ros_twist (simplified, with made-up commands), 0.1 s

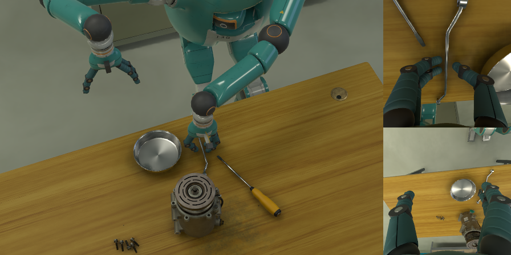R 356 -453 273, 0 0 -100, 0 100 0, 126, tips 0 -75 146, 12 74 147, -12 74 147. L 491 -228 18, -1 -5 -100, -5 -100 5, 19, tips 0 19 145, 12 -18 146, -12 -18 146. Camera 1522 -479 1729, -54 12 -83, 28 96 -4

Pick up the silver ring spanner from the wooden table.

right_twist: {linear: {x: 0.000, y: 0.000, z: 0.000}, angular: {x: 0.00, y: 0.00, z: 0.00}}
right_gripper: {position: 0.126}
right_thumb: {thumb_x: 0.000, thumb_y: 0.000, thumb_z: 0.000}
right_index: {index_x: 0.000, index_y: 0.000, index_z: 0.000}
right_middle: {middle_x: 0.000, middle_y: 0.000, middle_z: 0.000}
left_twist: {linear: {x: 0.002, y: 0.005, z: -0.003}, angular: {x: 0.12, y: 0.02, z: -0.02}}
left_gripper: {position: 0.020}
left_thumb: {thumb_x: 0.000, thumb_y: 0.000, thumb_z: 0.000}
left_index: {index_x: 0.000, index_y: 0.000, index_z: 0.000}
left_middle: {middle_x: 0.000, middle_y: 0.000, middle_z: 0.000}
